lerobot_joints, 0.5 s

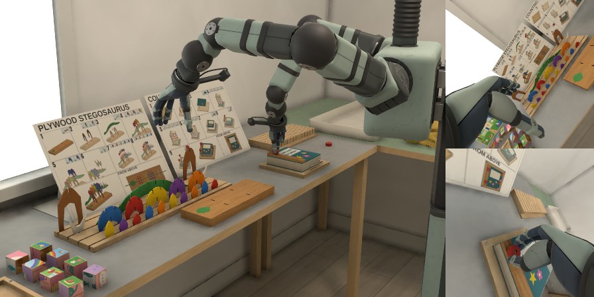R joints 112 2 12 95 49 -7 70, 493 -306 70, -1 0 -100, 19 -98 0, 17, tips 10 24 104, 19 54 105, 6 55 105, -8 36 47. L joints 148 61 37 92 50 -22 -79, 530 373 325, 0 0 -100, -91 41 1, 81, tips 13 10 103, 18 -89 104, 3 -89 105, -11 -90 102. Torso joints 748. Base. Camera -111 1612 694, 37 -88 -30, -92 -39 0
{"right_j1.pos": 111.5, "right_j2.pos": 2.3, "right_j3.pos": 12.4, "right_j4.pos": 95.0, "right_j5.pos": 49.2, "right_j6.pos": -6.5, "right_j7.pos": 70.3, "right_grip.pos": 22, "right_thumb_x.pos": 10.5, "right_thumb_y.pos": 24.3, "right_thumb_z.pos": 104.4, "right_index_x.pos": 19.2, "right_index_y.pos": 53.8, "right_index_z.pos": 105.4, "right_middle_x.pos": 5.7, "right_middle_y.pos": 54.8, "right_middle_z.pos": 105.3, "right_ring_x.pos": -8.4, "right_ring_y.pos": 36.5, "right_ring_z.pos": 46.7, "left_j1.pos": 147.7, "left_j2.pos": 61.0, "left_j3.pos": 36.9, "left_j4.pos": 92.3, "left_j5.pos": 49.9, "left_j6.pos": -21.9, "left_j7.pos": -78.8, "left_grip.pos": 100, "left_thumb_x.pos": 12.6, "left_thumb_y.pos": 10.3, "left_thumb_z.pos": 103.3, "left_index_x.pos": 17.7, "left_index_y.pos": -89.0, "left_index_z.pos": 104.3, "left_middle_x.pos": 3.4, "left_middle_y.pos": -89.5, "left_middle_z.pos": 105.3, "left_ring_x.pos": -10.6, "left_ring_y.pos": -90.1, "left_ring_z.pos": 102.1, "t1.pos": 748.5, "forward.pos": 0.0, "left.pos": 0.0, "turn_left.pos": 0.0}

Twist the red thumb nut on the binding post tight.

{"right_j1.pos": 110.6, "right_j2.pos": 2.1, "right_j3.pos": 12.9, "right_j4.pos": 92.7, "right_j5.pos": 50.7, "right_j6.pos": -9.9, "right_j7.pos": 72.3, "right_grip.pos": 3, "right_thumb_x.pos": 19.4, "right_thumb_y.pos": 54.6, "right_thumb_z.pos": 91.2, "right_index_x.pos": 16.9, "right_index_y.pos": 36.7, "right_index_z.pos": 98.6, "right_middle_x.pos": 4.5, "right_middle_y.pos": 40.4, "right_middle_z.pos": 99.1, "right_ring_x.pos": -8.4, "right_ring_y.pos": 36.5, "right_ring_z.pos": 46.6, "left_j1.pos": 147.7, "left_j2.pos": 60.9, "left_j3.pos": 36.9, "left_j4.pos": 92.3, "left_j5.pos": 49.9, "left_j6.pos": -21.9, "left_j7.pos": -78.8, "left_grip.pos": 100, "left_thumb_x.pos": 12.6, "left_thumb_y.pos": 10.3, "left_thumb_z.pos": 103.3, "left_index_x.pos": 17.8, "left_index_y.pos": -89.0, "left_index_z.pos": 104.3, "left_middle_x.pos": 3.4, "left_middle_y.pos": -89.5, "left_middle_z.pos": 105.3, "left_ring_x.pos": -10.6, "left_ring_y.pos": -90.1, "left_ring_z.pos": 102.1, "t1.pos": 748.4, "forward.pos": 0.0, "left.pos": 0.1, "turn_left.pos": 0.0}
